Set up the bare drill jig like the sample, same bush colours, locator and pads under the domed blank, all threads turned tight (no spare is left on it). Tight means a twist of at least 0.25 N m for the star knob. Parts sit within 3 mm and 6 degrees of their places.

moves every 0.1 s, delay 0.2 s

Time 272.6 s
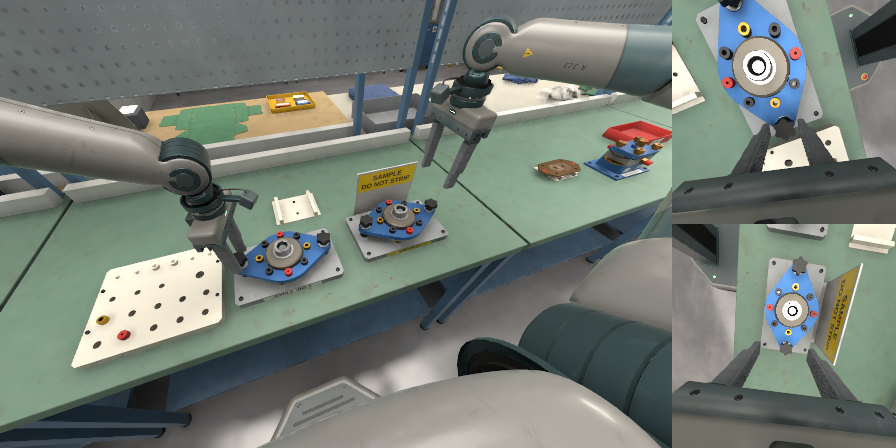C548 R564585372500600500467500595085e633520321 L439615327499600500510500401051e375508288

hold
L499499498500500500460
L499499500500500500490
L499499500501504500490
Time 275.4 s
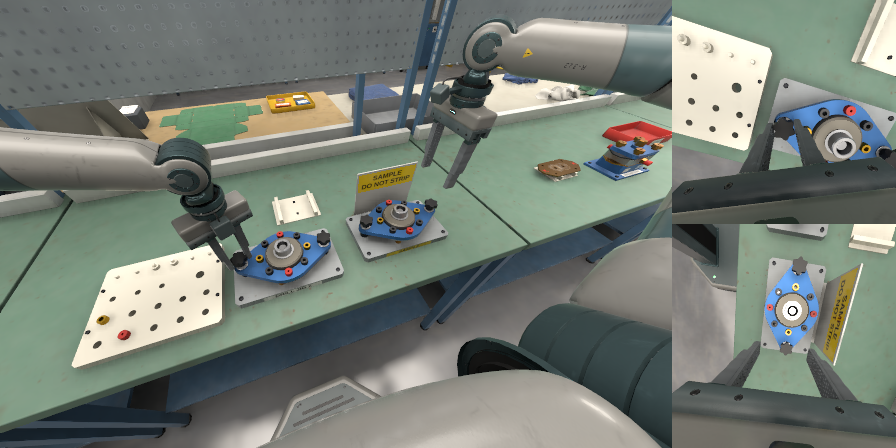C548 R564585372500600500467500595085e633520322 L440616326500600500578500562037e367525288

L499499499500561500500
L499499499500547500500
L499499499500530500500
L499499499500518500514
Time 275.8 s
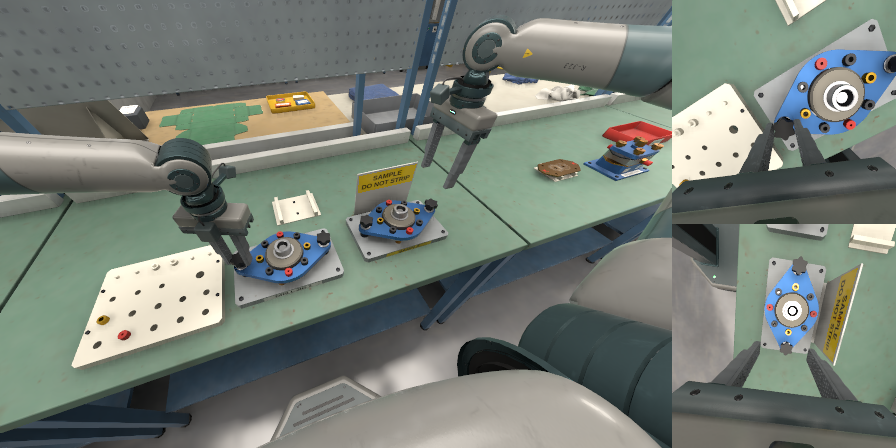C548 R564585372500600500467500595085e633520321 L440616326500600500599500487037e367528288

hold
hold
L500500499
L500500499500496500500e501499501
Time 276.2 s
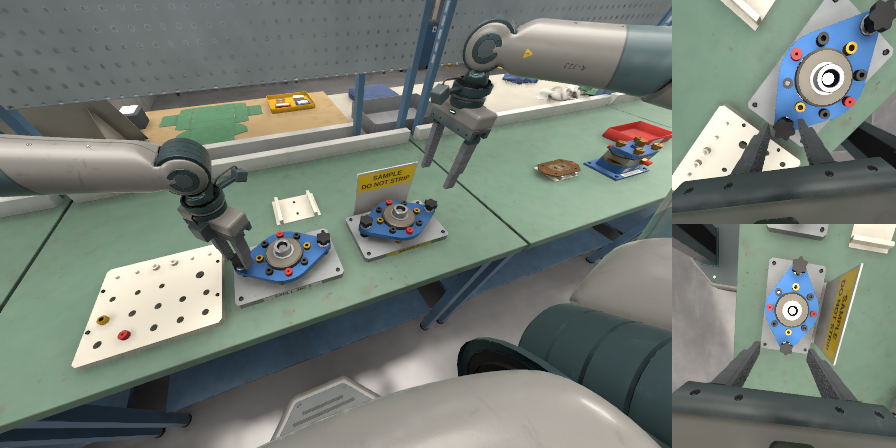C548 R564585372500600500467500595085e633520321 L439616327500600500591500459051e366529288

L500500499501477500500e501496500
L499499499501455500500
L500499498500437499500e503492500
L500499498500430499500
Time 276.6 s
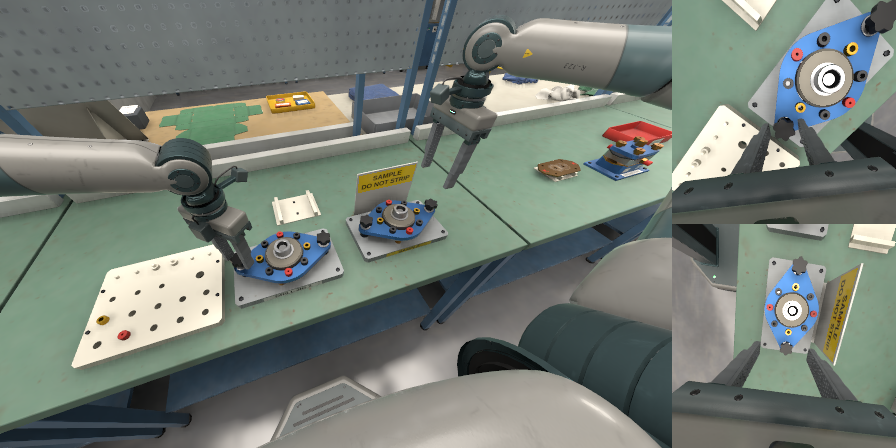C548 R564585372500600500467500595085e633520321 L440616327499600500594501465051e366528289

L500499499500428499500
L499499499500428500500
L499499499500428500500e503494501
L499499499500428500500
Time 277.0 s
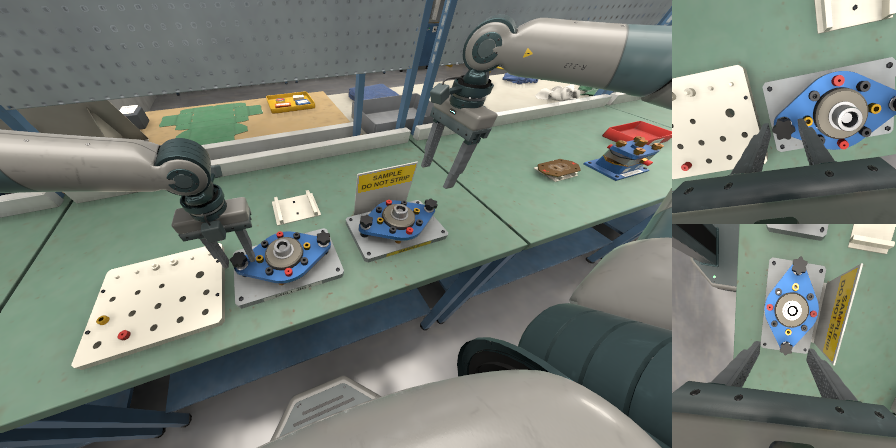C548 R564585372500600500467500595085e633520321 L440616327500600500588500548051e367525288

L500499499500428500500e504491501
L500499498500428500500
L500499498500428500500
L500499499500428500500e504492501
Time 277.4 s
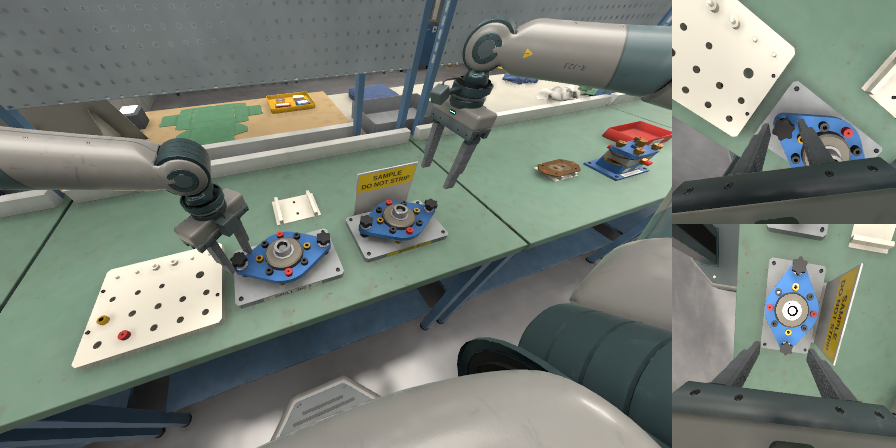C548 R564585372500600500467500595085e633520321 L440616327500600500524500597051e368523288

L499500499500428500500
L499500499500428500500e505490501
L499499499500428499500
L499499499500428499500e504490500
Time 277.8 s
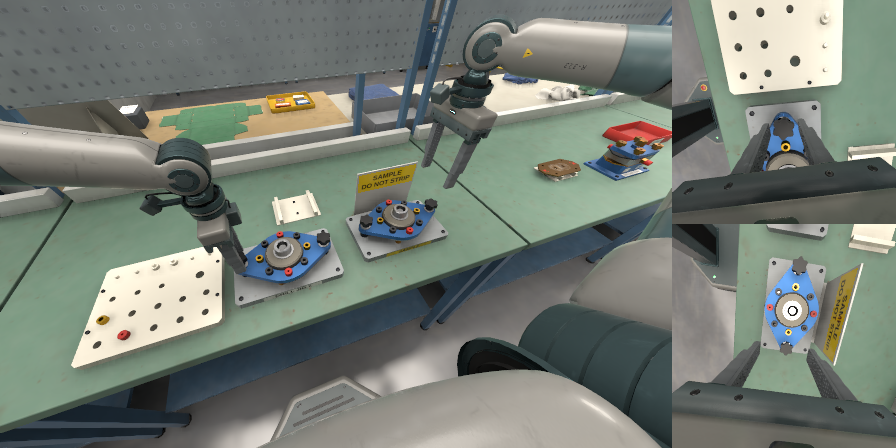C548 R564585372500600500467500595085e633520321 L440616327500600500453500588051e369520288

L499499498500428499500
L500499499500428500500
L500499498500428500500e506490501
L500499499500428500500
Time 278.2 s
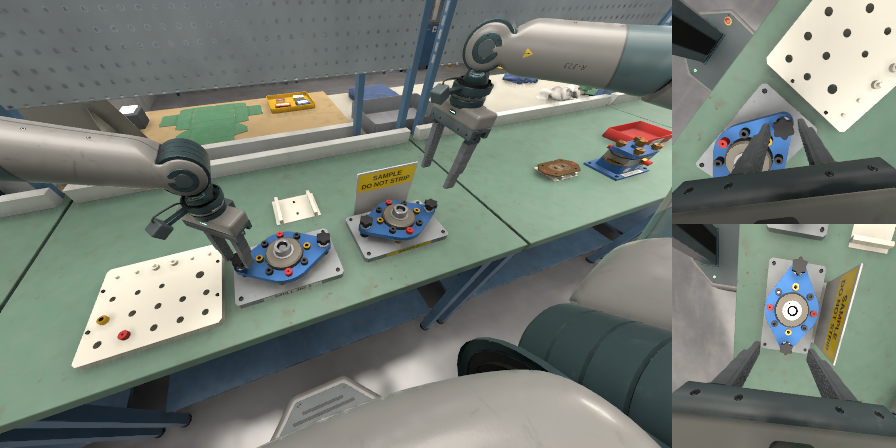C548 R564585372500600500467500595085e633520322 L440616327500600500403500525051e370517288

L500499499500428500500
L499499499500428500500e505489500
L499499499500428499500
L499499498500430499500e508487500
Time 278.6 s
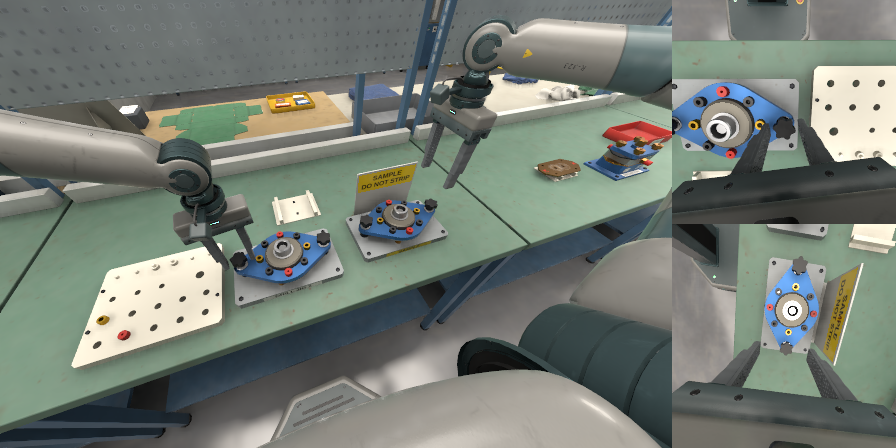C548 R564585372500600500467500595085e633520321 L440616327500600500416500445051e372514288

L500499498500440500500
L500499499500453500500
L500499499500470500500
L499499499501482500500
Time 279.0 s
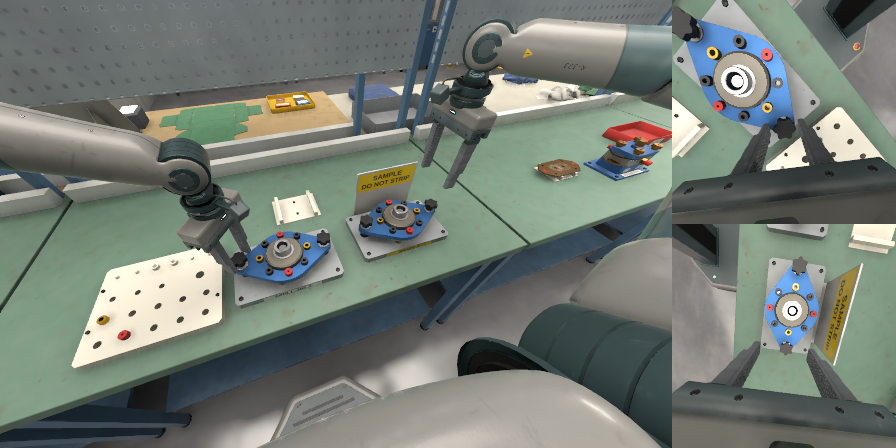C548 R564585372500600500467500595085e633520322 L439616326500600500481500402051e374509288

hold
hold
hold
hold
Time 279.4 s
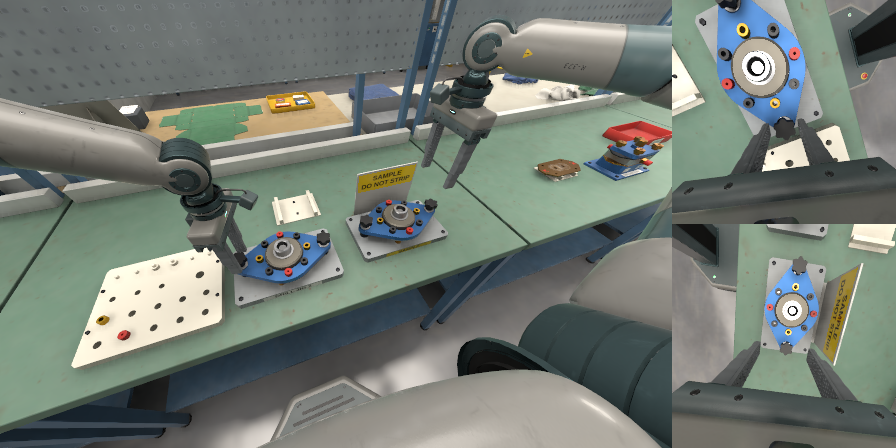C548 R564585372500600500467500595085e633520321 L440616327500600501510501401051e375508288

L500500499500500500460
L499500499500500500460
L499500500500500500463
hold
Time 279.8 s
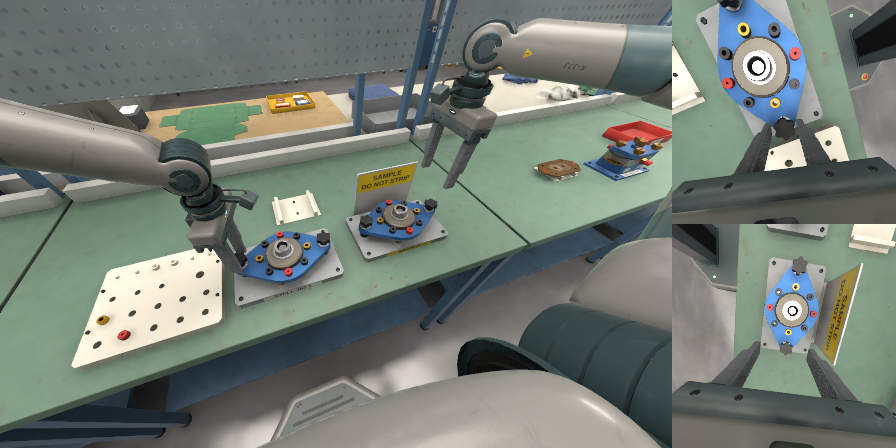C548 R564585372500600500467500595085e633520322 L440616326500600500510501401037e375508288

L499500500500512500500
L499500500500534500500
L499500499500555500500e494512501
L499500499500568500500
